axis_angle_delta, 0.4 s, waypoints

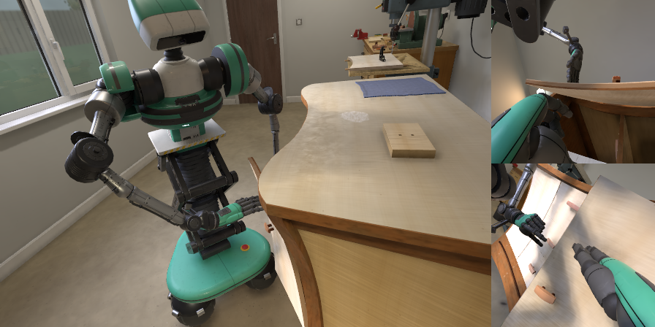R 354 45 656, -4 52 -85, -6 85 53, 29, tips 55 104 75, 27 143 97, 5 151 104, -18 145 97, -40 123 85. L 230 307 622, 99 2 -13, -9 85 -51, 55, tips 15 1 125, 15 -95 126, 6 -44 74, -10 -40 66, -21 -39 59. Camera 1083 -252 1292, -81 37 -45, 47 88 -12

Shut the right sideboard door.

right position: 5.3 7.1 2.0; rotation: -0.41 -0.05 0.91 7.3; gripper: 3.0; thumb: 0.1 0.0 0.0; index: 0.0 0.0 0.0; middle: -0.1 0.2 -0.2; ring: 0.0 -0.1 0.1
left position: -0.4 0.2 0.1; rotation: 0.41 -0.73 -0.54 0.7; gripper: 7.2; thumb: 0.0 1.1 -0.2; index: 0.0 -1.0 -0.2; middle: 0.0 0.0 0.1; ring: 0.0 0.0 0.0; little: 0.0 0.0 0.0
